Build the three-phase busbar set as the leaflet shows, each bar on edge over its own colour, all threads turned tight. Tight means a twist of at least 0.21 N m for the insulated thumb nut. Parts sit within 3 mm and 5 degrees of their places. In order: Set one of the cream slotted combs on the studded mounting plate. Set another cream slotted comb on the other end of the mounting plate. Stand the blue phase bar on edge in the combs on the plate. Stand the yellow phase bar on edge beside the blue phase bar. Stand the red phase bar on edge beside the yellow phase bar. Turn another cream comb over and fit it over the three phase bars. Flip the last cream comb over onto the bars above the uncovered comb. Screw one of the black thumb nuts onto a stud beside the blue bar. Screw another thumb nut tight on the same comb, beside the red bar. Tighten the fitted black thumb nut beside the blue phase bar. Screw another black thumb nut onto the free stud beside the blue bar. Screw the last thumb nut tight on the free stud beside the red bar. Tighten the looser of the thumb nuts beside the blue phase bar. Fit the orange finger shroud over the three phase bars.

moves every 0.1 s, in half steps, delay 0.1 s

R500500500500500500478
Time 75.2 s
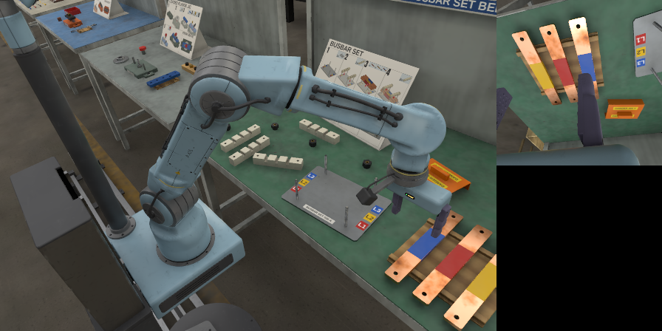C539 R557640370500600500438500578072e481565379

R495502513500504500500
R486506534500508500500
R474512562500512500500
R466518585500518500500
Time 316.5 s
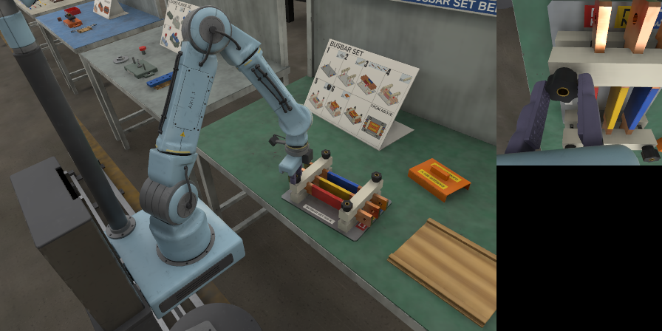C539 R515682451500600500570500571029e465567454

R505502487500618500500e484526552
R501502486500616500500e483530556
R499502487500614500500e486532552
R495502487500616500500
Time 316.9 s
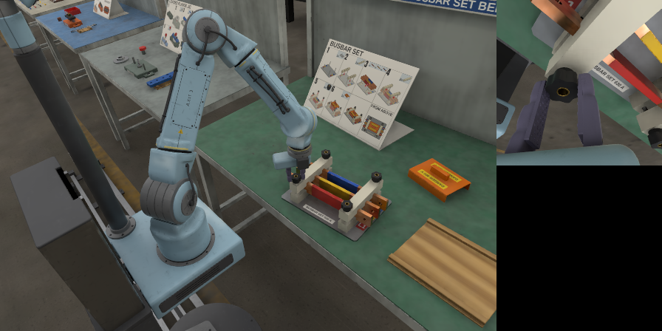C539 R516682448500600501600500491029e462573465

R492502488500616500500
R490502490500618500500
R487502493500618500500
R487502495500618502500
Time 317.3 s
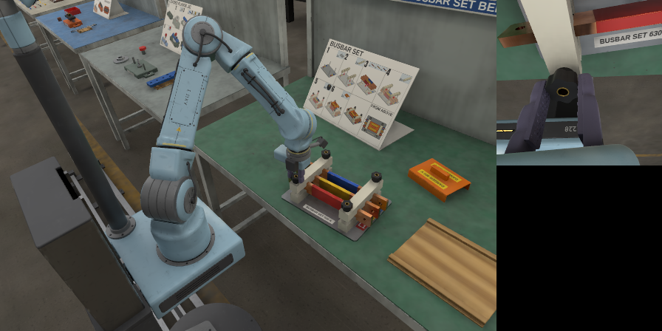C539 R514682445500600501557500418029e457581476

R486502497500614502500
R487502501500600500500
R489502502500580500500
R496502501500546500500
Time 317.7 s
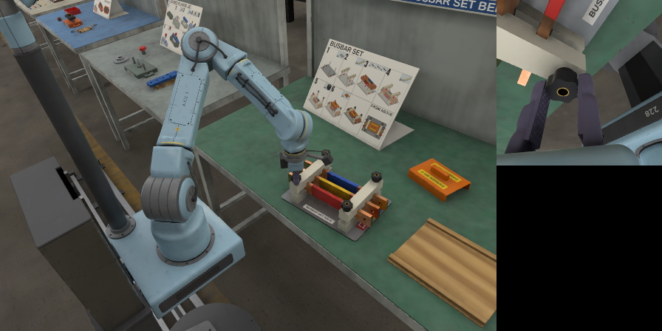C539 R512682445500600501489501401029e454590484

hold
R500502500
hold
R500502500500498500511
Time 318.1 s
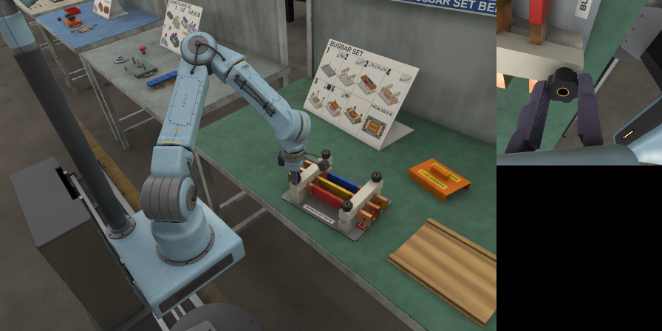C539 R511682445500600501468501405029e453593487

hold
hold
R500502500500500500500
R500502500500494500500
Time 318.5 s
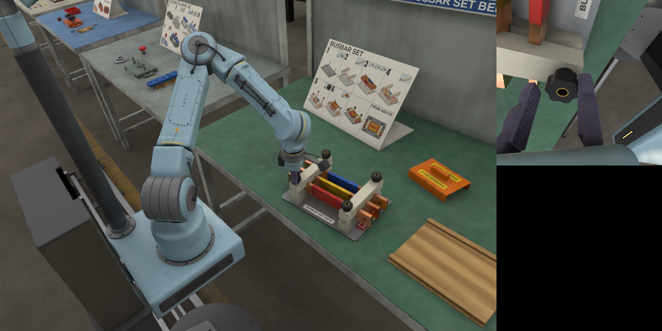C539 R511682445500600501469501405040e453593487

R503500497500468500500
R508500494500436500500
R513500495500410500500
R516500502500392500500
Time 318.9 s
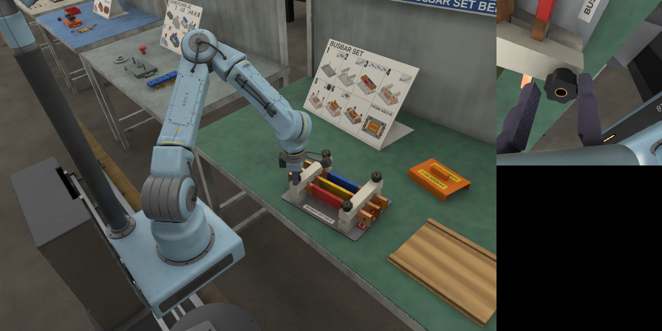C539 R512682444500600501501501400040e456587481

R517498506500386500500
R514498509500382500500
R512500511500382500500
R511500515500382500500
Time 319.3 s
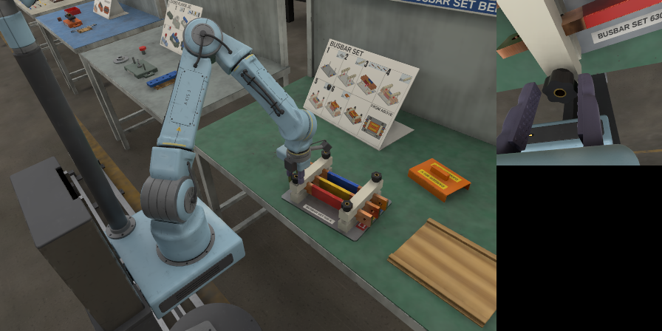C539 R516682445500600500577500436040e461576470

R507500516500384500500
R502498519500384500500
R498498518500384500500
R494500517500382500500
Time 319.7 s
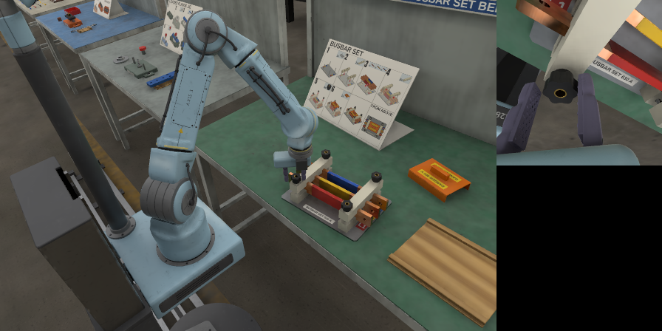C539 R517682448500600500600500507040e463571462

R491500514500384500500
R489500512500384500500
R486500509500384500500
R484500507500384500500
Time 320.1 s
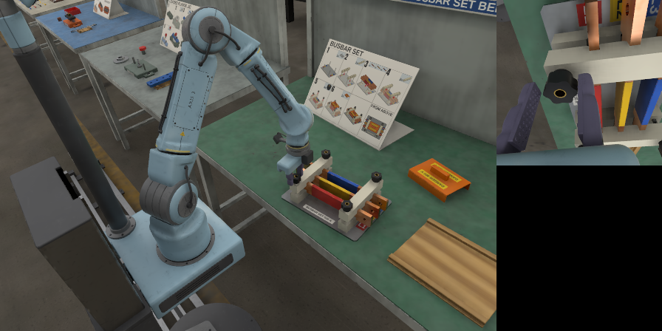C539 R515682452500600501549499587040e467565449

R483500504500382500500
R482500500500384500500
R483500494500384500500
R486498491500386500500
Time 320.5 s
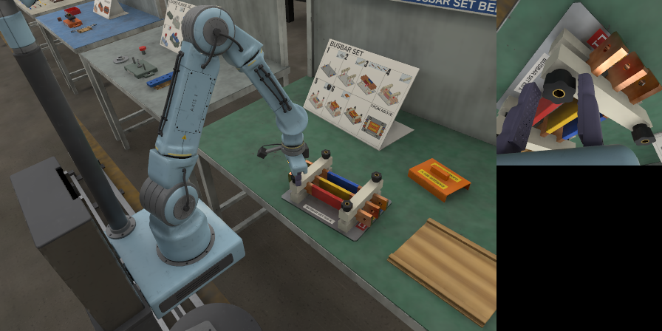C539 R511682452500600500464500593040e469562440

R486500489500384500500
R489500485500382500500e508492467
R493500484500382498500e509494467
R496500483500384500500
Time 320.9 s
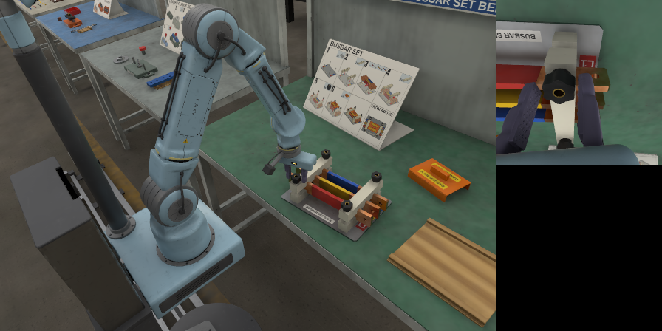C539 R508682449500600500405500532040e472560432

R500500482500382500500
R504500482500384500500
R507500485500384500500
R511500486500388500500
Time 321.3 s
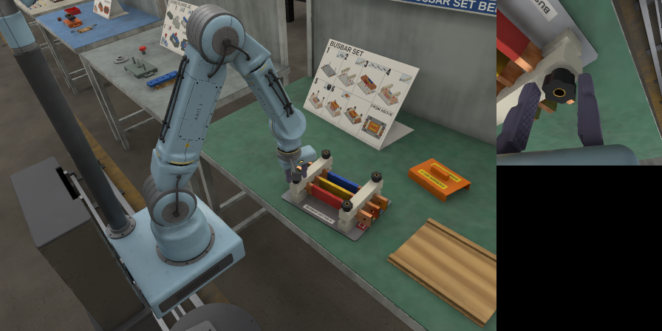C539 R509682446500600500415500447040e476560424

R514500493500402500500
R511500498500422500460
R506502501500456500500
R504500501502486500500
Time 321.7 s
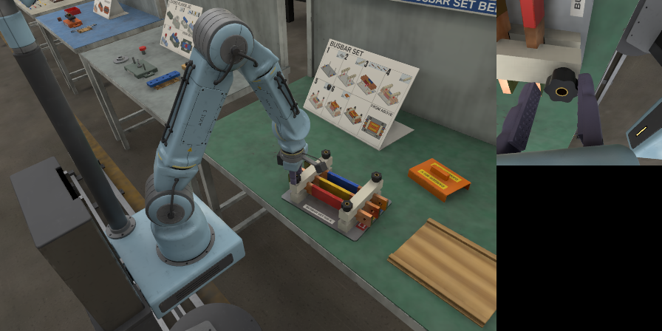C539 R511682444500600499467499406036e479561419

hold
R502500500500500500500
hold
R500500500500506500500
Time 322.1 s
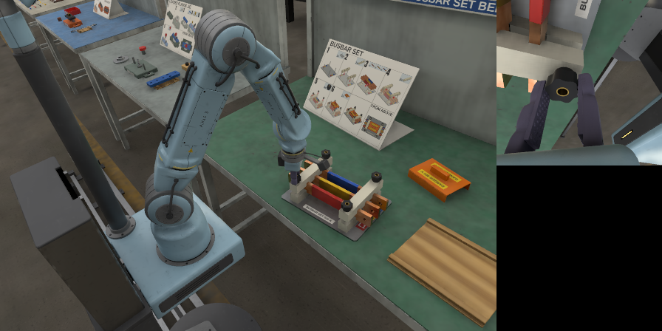C539 R511682444500600500470500405029e480561418

R498500502500534500500
R495500505500566500500
R492500506500592500500
R491500510500608500500
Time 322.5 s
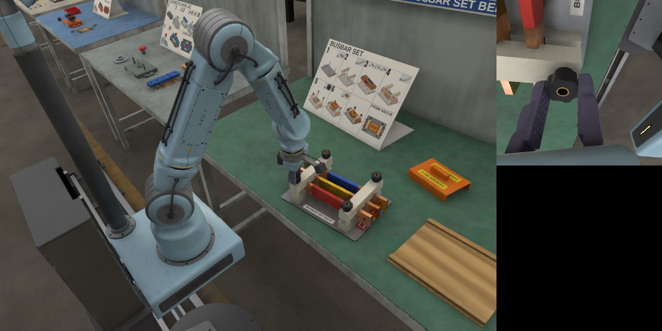C539 R510682445500600500441500419029e478560422

R493500513500618500500
R495500513500620500500
R499500514500620500500e479502547
R501500513500616500500
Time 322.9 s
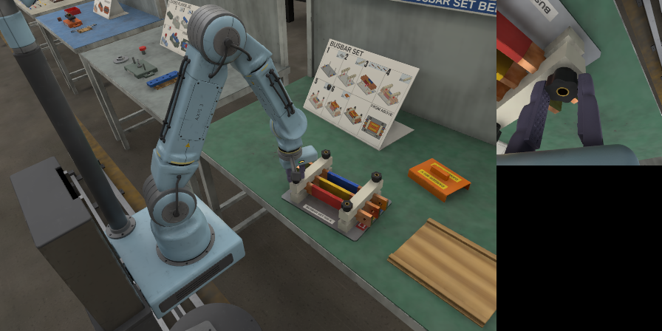C539 R509682448500600500400500493029e473560430

R504500511500616500500
R506500512500618500500
R508500508500616500500
R511500507500618500500
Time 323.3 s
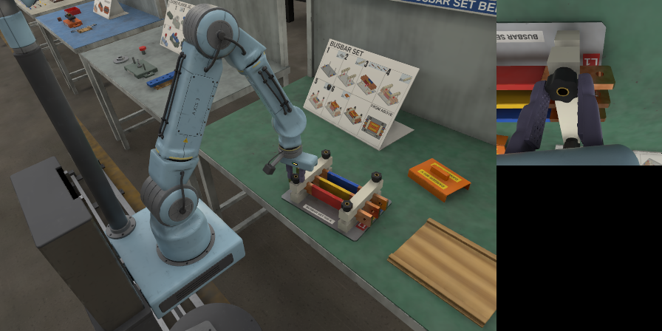C539 R510682450500600500423500564029e471561437

R511500505500616500500
R512500501500618500500
R513500499500618500500
R511500496500618500500
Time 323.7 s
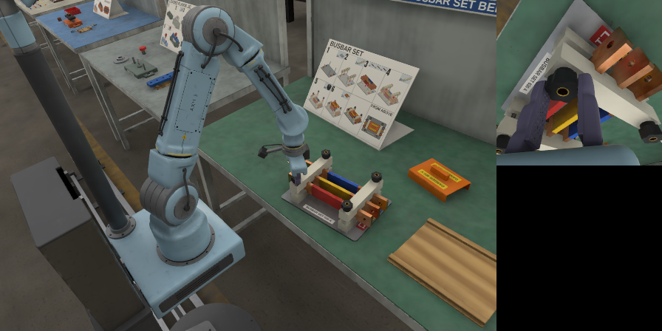C539 R513682452500600500500500600029e468563445

R510500494500618500500
R508500492502618500500e487522548
R505500489502616500500e487524548
R503500488500616500500e487524546
